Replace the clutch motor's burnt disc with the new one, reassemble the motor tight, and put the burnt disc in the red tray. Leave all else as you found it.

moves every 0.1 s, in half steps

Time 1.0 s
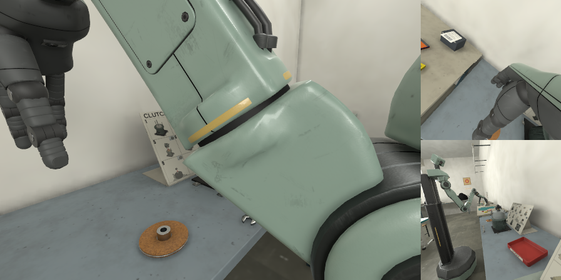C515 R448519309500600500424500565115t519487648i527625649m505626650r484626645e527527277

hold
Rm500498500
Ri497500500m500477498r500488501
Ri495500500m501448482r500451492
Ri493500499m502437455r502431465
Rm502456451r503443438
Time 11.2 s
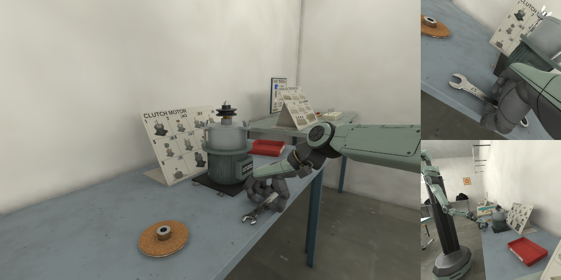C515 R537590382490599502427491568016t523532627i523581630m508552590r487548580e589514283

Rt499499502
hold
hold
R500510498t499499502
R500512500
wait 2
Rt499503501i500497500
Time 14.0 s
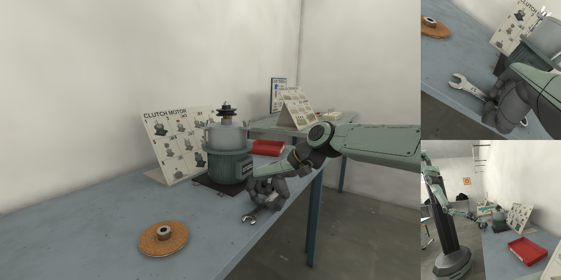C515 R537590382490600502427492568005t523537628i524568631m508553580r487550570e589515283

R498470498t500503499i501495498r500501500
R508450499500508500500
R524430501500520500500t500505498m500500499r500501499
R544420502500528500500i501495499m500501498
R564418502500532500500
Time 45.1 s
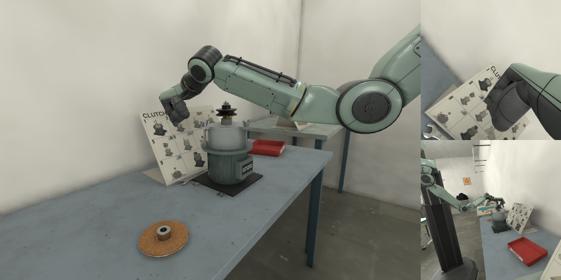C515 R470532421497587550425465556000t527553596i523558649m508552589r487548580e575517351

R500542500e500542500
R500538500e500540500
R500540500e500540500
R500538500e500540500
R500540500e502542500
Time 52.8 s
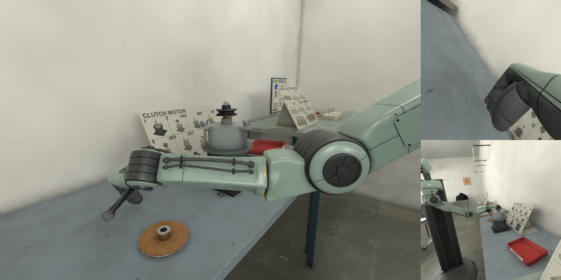C515 R438583386496586550425464555000t527553596i523557649m508552589r487548580e552538336

R500454500
R500470500
hold
hold
hold
Rt500500502i499504501
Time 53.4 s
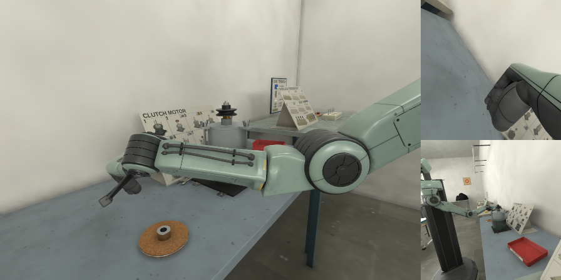C515 R438575386496587550425465555000t527553596i523557649m508552589r487548580e552538336

Rt499499517i497520504
Rt496481543i496539505
Rt494448548i498550501
Rt494438529i500543496
Rt497460508
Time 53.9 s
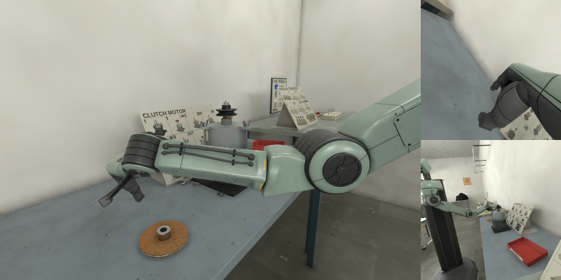C515 R438575386496586550425465555056t521507650i520611652m508552589r487548580e552538336

Rt499482498i500514496
Rt500493499
hold
hold
hold
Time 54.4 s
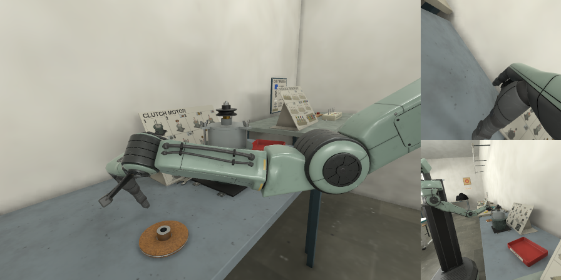C515 R438575386496586550425465555081t520487648i520622649m508552589r487548580e552538336

R518486502501492494500t500503501i500496501
R534474504501484490500t500507501i500493500
R545472508502480488500t499509501i499491500
R555478513502476484500t499510500i499492499
R562486518504474482500t500510500i500492500
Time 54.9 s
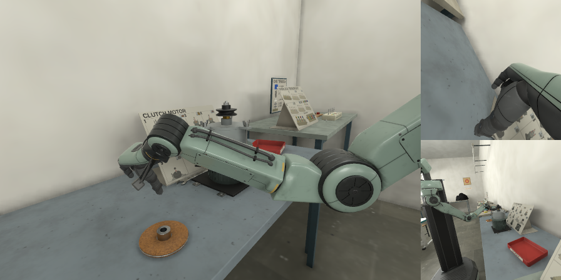C515 R449569388496586551413472540063t519499649i519609650m508552589r487548580e561549338

R565492527506474483500t500510500i500491500
R566494535506472483500t500510500i500490500
R559498544506472483500t500511500i500490500
R549502555506474483500t500510500i500490500
R540506562508474483500t500510500i500490500
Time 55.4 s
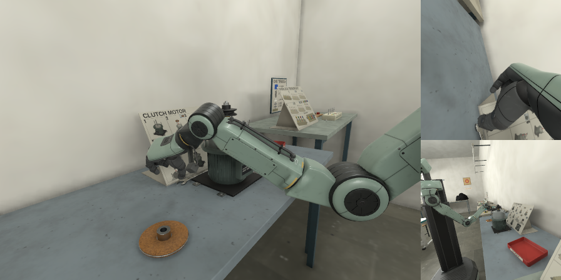C515 R465568400495583556402485514039t519515649i519593650m508552589r487548580e572559346

R532510565510474485500t500510500i500495500
R520512563510474487500t500509500i500495500
R513514558507476489500t500508499i501488498m500500499r500500498
R508516547507482491500t500499500i500498500m500500501r500501500
R505514539507486493500t500499500i499501500m500500501
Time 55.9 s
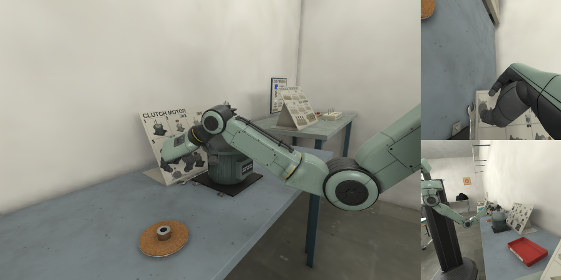C515 R469572416492578562400496492025t519525649i520585650m508552589r487549579e576560355

R504514529505488495500t500499500r500500501
R503514521504490497500t500501500i500501500
R502516512504492497500t500501500
R499516506502494496500
R500516502
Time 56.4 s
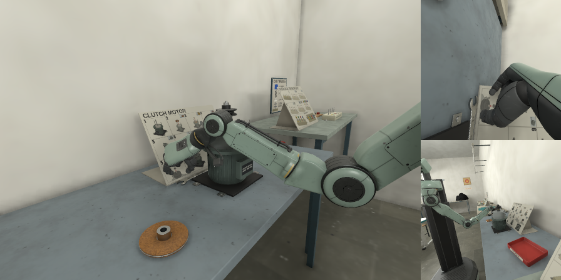C515 R470576420490577563401500483025t519525649i520587650m508552590r487548580e577559358

R500516502
R502510500
hold
hold
hold
R501512504500500502500
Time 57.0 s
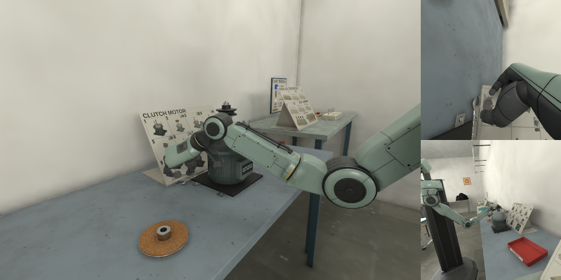C515 R470578420490577563401500484025t519525649i520587650m508552590r487548580e578560357

R503522508
R505526509500500502500
R503522506
R504518502500500502500
R500514500
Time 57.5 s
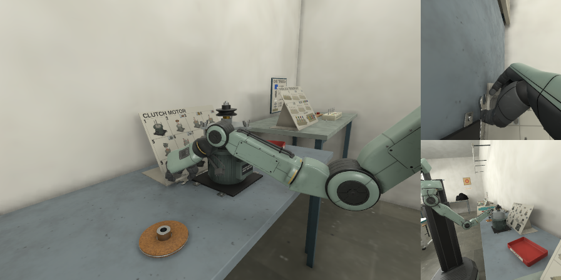C515 R470584422488577563401498484025t519525649i520587650m508552590r487548580e580562357

R500512500
R500508500
R500506502
hold
Ri499501500
hold
Rt501502500i499500500
R500502500t501505500i501496500
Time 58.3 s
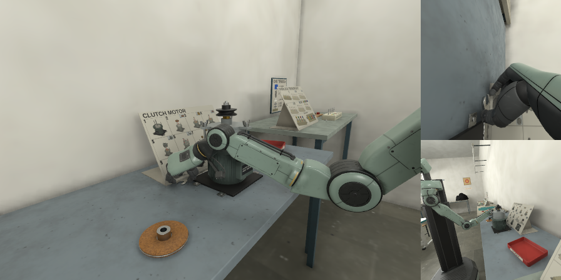C515 R470585422488577563401498484024t519526649i519586650m508552590r487548580e581562357

hold
R500502500500500502500t501505500i501496500
Rt501505500i499501500
hold
Rt501501500i500498500
Rt502504499i501493499m500500498r500500498
Rt502507498i501491498m500499496r500500496
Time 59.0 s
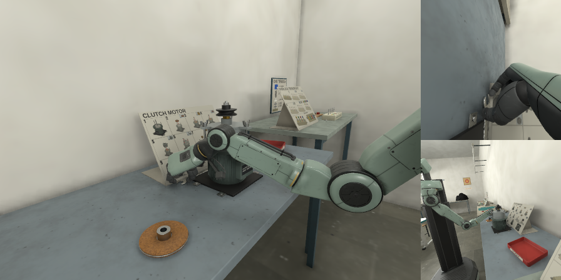C515 R470585422488576563401497484018t518531649i520583650m508552589r487548579e581562357

hold
Ri501494499m500500496r500500496
Rm500500496r500500497
Rm500500496r500500497
R498504498m500500497r500501497
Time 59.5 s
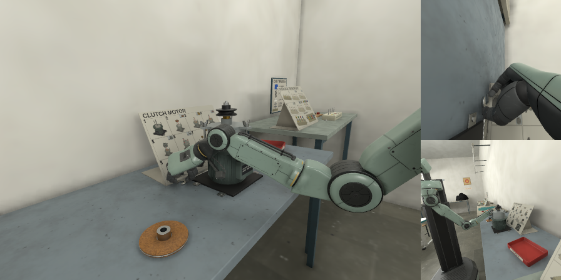C515 R470585422487576563401497484014t519533648i520581649m508552583r487548573e581562357

R495504493
R493504489m500501498r500501498
R492504487t502504500r500501499
R488504484i500497500m500501499
R484504482t503503500
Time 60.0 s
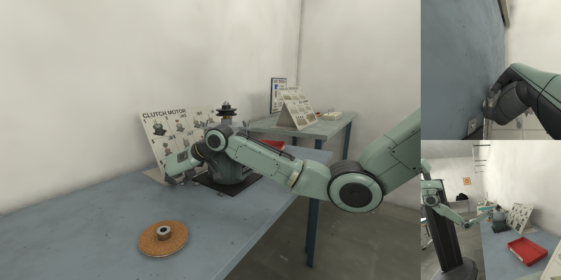C515 R469585419488576563401497484011t516535648i521577649m508553580r487550570e580562356

R482502480t503504500i500497500m500501499r500501499
R483502478m500501498r500501498
R483502478m500501497
R482502480r500501498
R488502486
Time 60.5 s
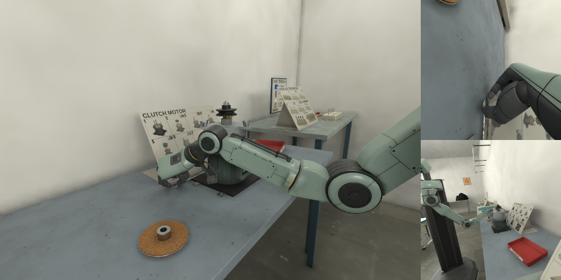C515 R464585414488576563401498484009t517536648i521575649m508554576r487551568e577561354

hold
hold
hold
R497504496t503506499i500496499
R493504491
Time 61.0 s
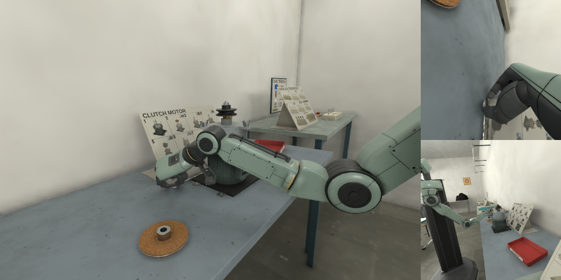C515 R463585413487576563401497484009t516536648i521574649m508554576r487552568e577560354

R487502488
R486502484
R482504480
R479504477
R479504475
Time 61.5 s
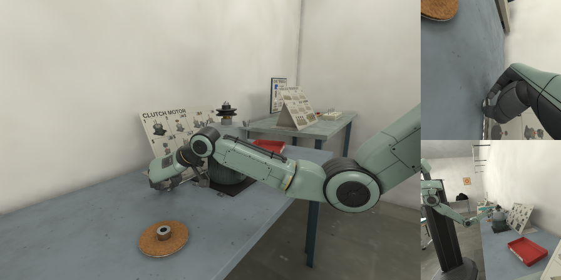C515 R458585408488576563401497484008t517537648i521573649m508554576r487552568e574559352

R479504475
R479504475
R479504475
R477504475
R479504475
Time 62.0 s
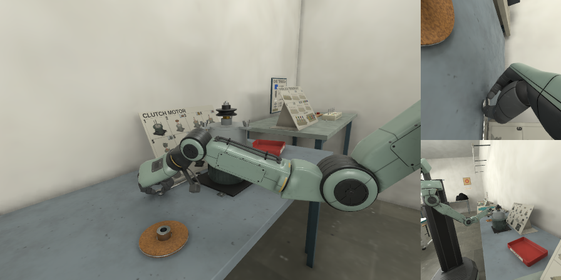C515 R453585402488576563401497484008t516537648i521573649m508554576r487552568e570556350

R488504484
hold
hold
hold
R493504493
R488504486
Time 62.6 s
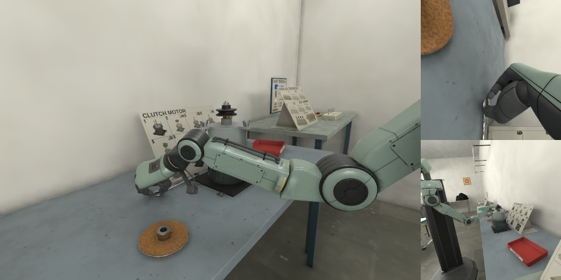C515 R451585400487576563401497484008t516537648i521573649m508554576r487552567e569555349

R484504482
R482504480
R477504473
R472504466
R469504462
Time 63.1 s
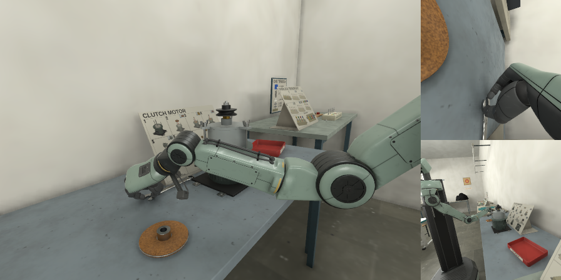C515 R446585393488576563401497484008t516537648i521573649m508554576r487552567e565552346

R466504463
R466504463
R468504464
R470504464
R472504466
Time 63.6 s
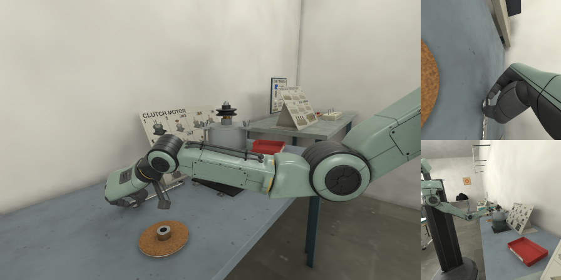C515 R437585384488576563401498484008t516537648i521573649m508554576r487552567e558545342

R477504473
R484504480
R488504484
R489504489
R493504493
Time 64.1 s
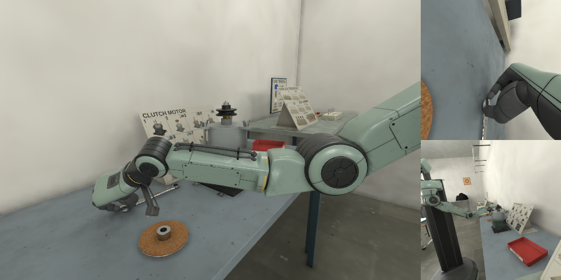C515 R433585379488576563401497484007t516537648i521573649m508554576r487552567e554541340

R497504496
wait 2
Ri500498500
Rt504501499i500502500m500500502r500499502
R500502500t503492501i499510501m500499509r500497507
Rt503487501i498515501m500499507r500499508
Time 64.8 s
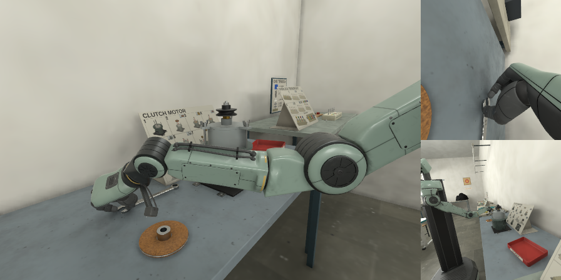C515 R432585379487576563401497484013t517535648i521579649m508553582r487550572e554540340

Rt502486501i498512501m499499509r500499507
R500502500t502489500i499506500m499500506r500499506
Rt501495500m500499504
Rm500500502
hold
R500498500t501500500
hold
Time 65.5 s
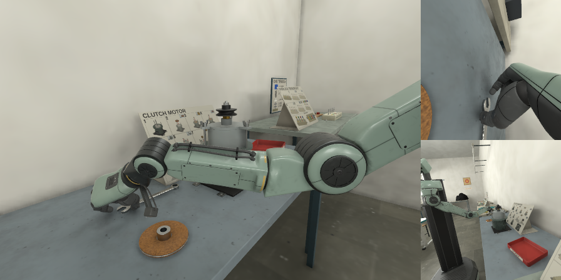C515 R432585379488576563401497484030t520522648i519589650m508552589r487549580e554540340

R500496500t501501500
R500494500t500502500
R500490500
R500486500
R500482498
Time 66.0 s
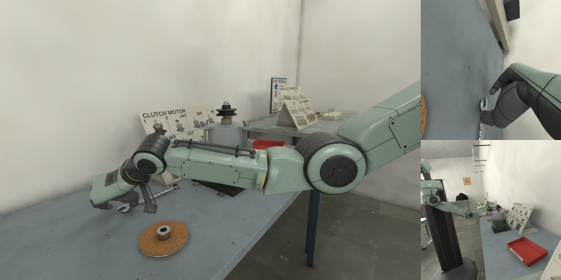C515 R432583379487576563401497484028t520523648i519589650m508552589r487549580e554540340

R500480498
R500474500
R500472500
R500480500
hold
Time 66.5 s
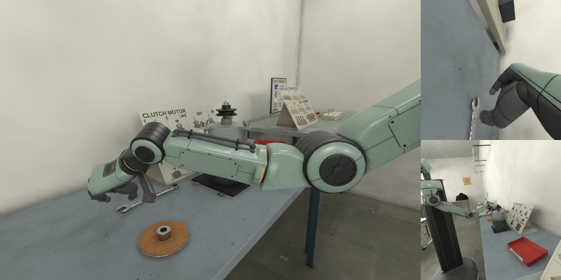C515 R432577378487577563401497484028t520524648i519589650m508552589r487549580e554540340

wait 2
Rt500499501i500502501
Rt499491502i499511502
Rt499479502i499523501
Rt500472499i500525499
Rt501474497i501523497
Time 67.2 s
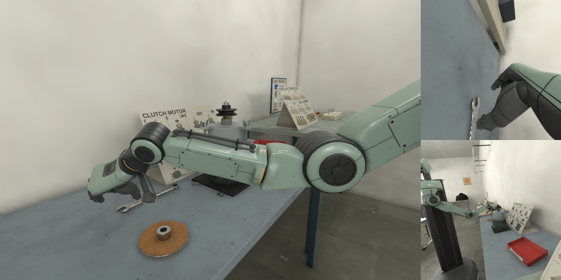C515 R432577378487576563401497484060t519503651i518612651m508552589r487549580e553540340

hold
hold
hold
hold
hold
R505498509492510499500t500502501i500492502
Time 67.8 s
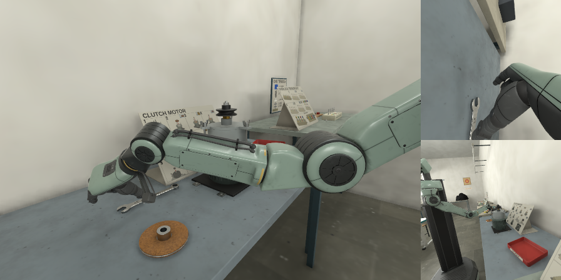C515 R432577379488577563401497485082t520487648i520624648m508552589r487549580e553540340

R510496517486520498500t500506501i500488502
R511494522484522500500t500509501i500487501
R511496522482522502500t500511501i500489500
R512496520482522502500i500490499
R512496520484522502500t500506499i500490495
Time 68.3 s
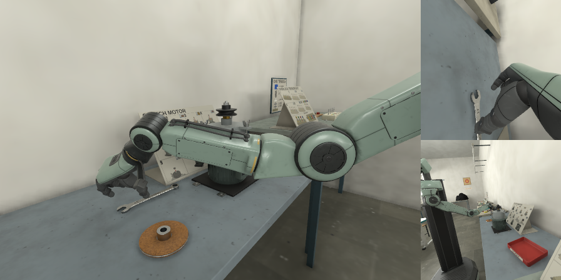C515 R436577384500586550400496507058t520501650i520603649m508552589r487549580e551535343

R514496520483522504500t499505499i500490490
R513498522483522504500t499507499i501491485
R513498522483522504500t500508499i502491486
R513498522483522504500t500508494i502491491
R514500520483520506500t501510488i502491497
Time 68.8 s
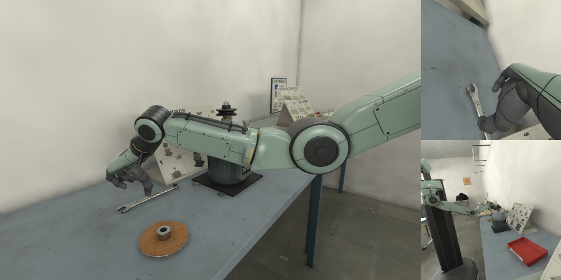C515 R440576389505594535404495528037t520513646i522586631m508552589r487549580e551533347

R514500520483520506500t502511482i501497499
R513502522485522508500t502510486i500497500
R514502520485522508500t501509492i500498500
R516504520485522508500t500505499i500499500
R514502520487522508500i501495498m500500499r500500499
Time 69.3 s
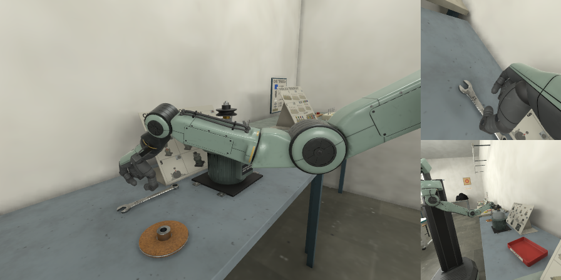C515 R444577394503598519413493548021t522527630i523582630m508552589r487549580e553535350

R514506520487522510500t500496499i500499500m500501500r500499500
R514506518487522510500t501499499
R514510518487520510500t501503499m500500501r500500501
R512512516489520511500
R509514511491518511500t500504500i500499500
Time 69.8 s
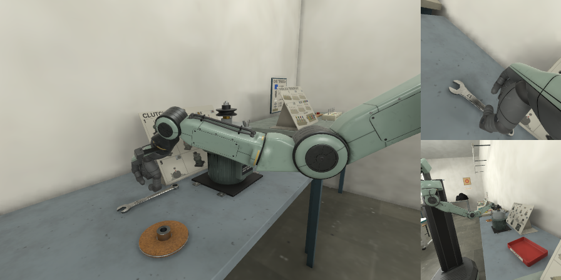C515 R447580398495600507425492566018t523529629i523581630m508552590r487548580e556539353

R507514507491516509500t500508498i501492497m500500498r500500498
R505514505493512507500t500501500i500501500m501500500r500500499
R502512502495510505500t500500501i500502501m500500501
R502514500m500500501r500500501
R500514500t500499500
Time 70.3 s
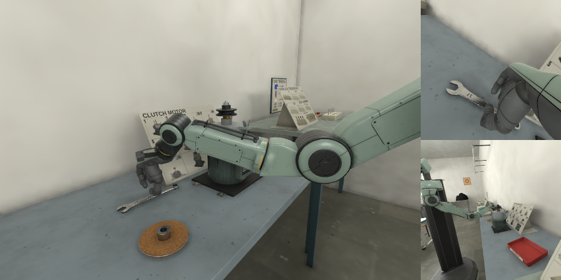C515 R447584399491600503432491573016t522532629i523580631m508552590r487548580e558542353

hold
hold
hold
hold
R502514498
R502526498
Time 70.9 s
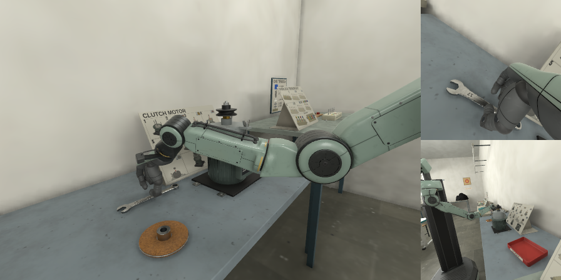C515 R447585399490599503432491573016t522531629i523580631m508552590r487548580e558542353

R500526498500502500500
R500520500
R500516500
R502514500
hold
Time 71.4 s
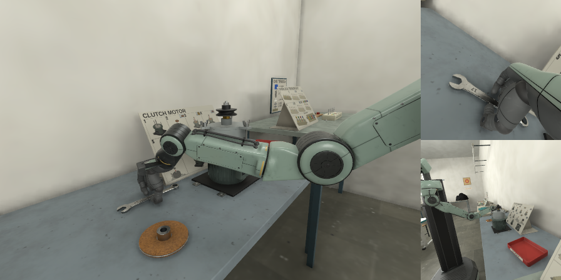C515 R447590399490599503432491573016t522532628i523580631m508552590r487548580e559543353

R500510500
hold
Rt500499502
Rt500500502i500498500
Rt500504501i500495500
Ri500495500
Rt500504501i500495500
Rt500503501i500495500
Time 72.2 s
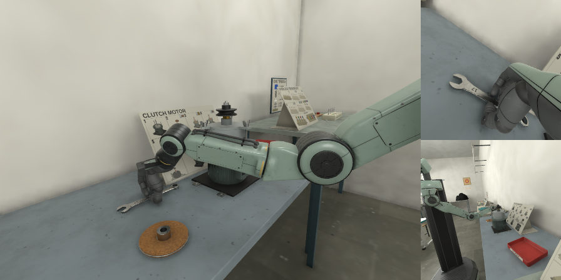C515 R447590398491600503432491573010t522535628i524575631m508552590r487548580e559543353

Ri500495500
Rt500502501i500495500
Rt500498501i501495500
Ri500497500
Rt500501500i500498499m500500499r500500499
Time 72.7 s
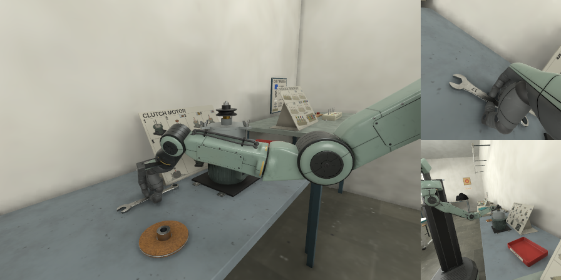C515 R447590399490599503433491573006t522536628i524569631m508552590r487548580e559543353

Rt501503500i501498498m500500496r500500497
Rr500500496
Rt500503499i500496498m500500496r500500496
Rt500503500m500500496r500500497
Rm500500496r500500497
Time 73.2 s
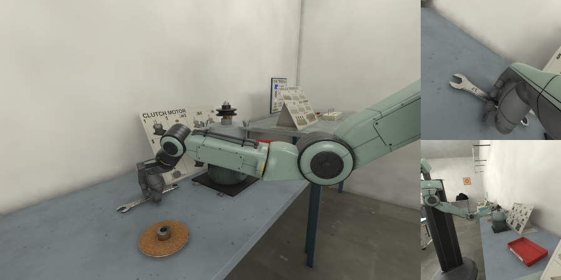C515 R447590399490599503432491573004t522538627i524569630m508552584r487548575e559543353

Ri501496499m500500496r500501497
hold
R500504500
R500498500m500501499r500501498
R500492500
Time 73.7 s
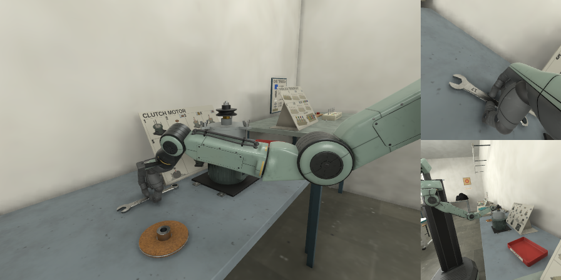C515 R447590399491600503432491573004t522538628i525569631m508553580r487550571e559543353

R500486500
R500476500t500505499i500495498
R500470500
R500478500t501506498i501495498m500500499r500501499
Rt501506497m500500498r500501498
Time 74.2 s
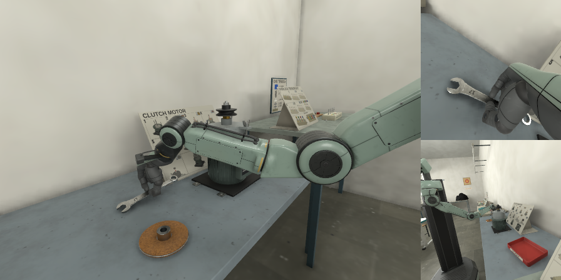C515 R447585399491600503432491573004t522538629i525568631m508553579r487551569e558542353

hold
Rm500501498
hold
hold
R500492500e502494500
R500482500e502484500
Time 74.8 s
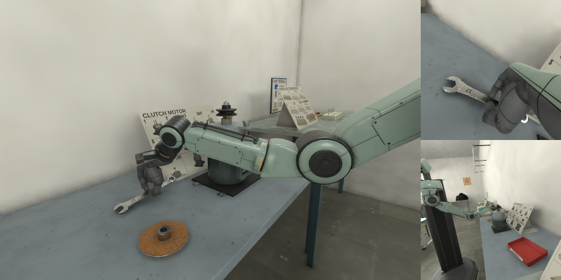C515 R447584399491600503432491573004t522538629i525568631m508554576r487551568e558542353

R502472500e502474500
R502464500e502466500
R500456500e500460500
R500448500e498458500
R500450500e500460500
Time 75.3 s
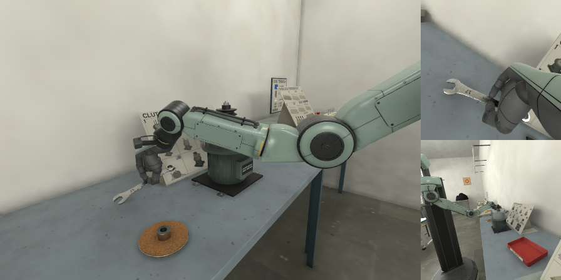C515 R447575399491600503432491573004t522538629i525568631m508554576r487551568e558532353

R500458500e500462500
R500464500e500464500
R500466500e502466500
R502466500e502466500
R502464498e502464500
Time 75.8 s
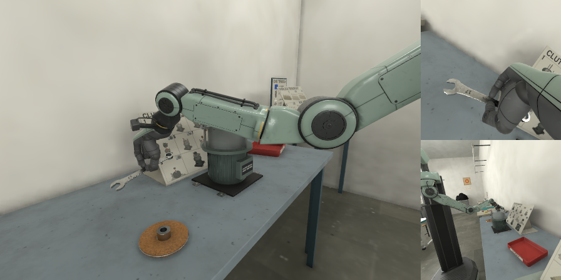C515 R447563399491600503432491573004t522538629i525568631m508554576r487551568e558522353

R500458498e500462500
R500462500e500464500
R500466500e500464500
R502466500e502464500
R500462500e502462500
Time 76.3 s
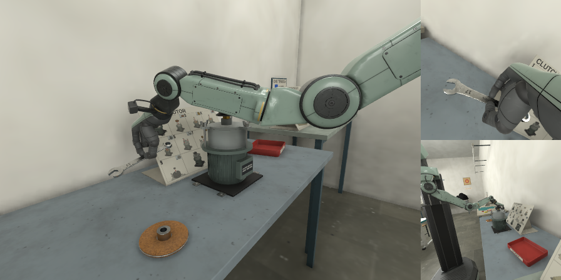C515 R447553399491600503432491573004t522538629i525568631m508554576r487551568e558512353

R500462500e500462500
R500458500e500462500
R500460500e500464500
R500464500e502466500
R502464500e502466500
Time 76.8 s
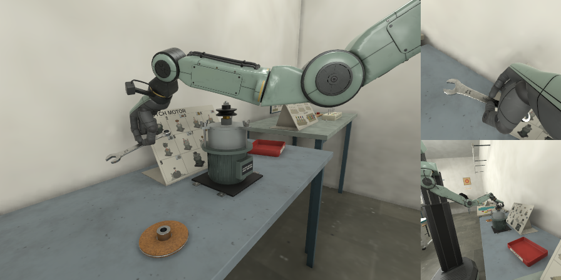C515 R447543399491599503432491573004t522538629i525568631m508554576r487551568e558502353

R502464500e502464500
R500464500t502506497i500496499m500500499r500501499e502462500
R500462498e500462500
R500460498e500462500
R502460500e502462500
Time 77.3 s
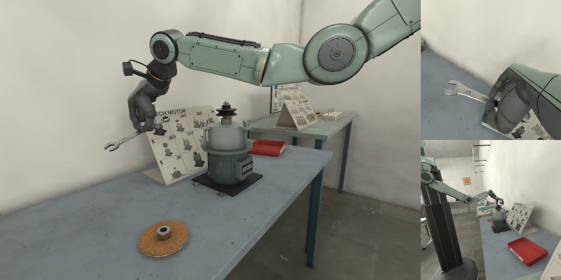C515 R447533399491600503432491573004t522538629i524568632m508554576r487552567e558491353

R502460500e502462500
R500460500e500462500
R500466500e500464500
R500474500e502466500
R500484500e502478500
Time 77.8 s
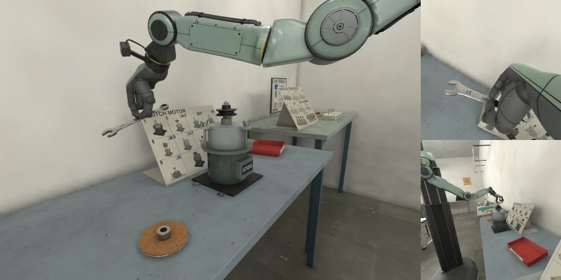C515 R447523399491600503432491573004t522538629i524568632m508554576r487552567e558481353

Re502490500
hold
hold
R502498502
R508492513500502500500
